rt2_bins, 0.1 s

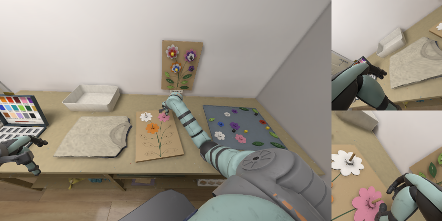R 561 -321 69, 0 0 -100, 98 -19 0, 14, tips 13 21 90, 14 58 91, 6 37 57. L 419 206 253, 0 0 -100, -100 0 0, 81, tips 13 10 103, 18 -89 104, 3 -90 105. Base. Head -30 40. Camera 114 -43 607, 60 -38 -70, -50 -87 5

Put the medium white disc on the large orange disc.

0 115 117 133 128 128 121 201 128 128 128 128 128 128 128 129 130 128 128 128 128 128 128 0 128 128 128 128 128 128 128 128 128 128 128 128 128 128
